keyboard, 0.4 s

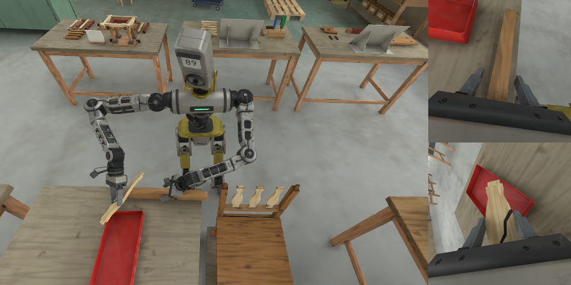R -403 896 385, 3 68 -74, -71 53 46, 57. L -215 981 474, -71 71 1, 2 1 100, 64. Base. Camera 1870, 3 77 64, 100 -4 0

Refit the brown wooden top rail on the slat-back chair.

R> x10 L> x64
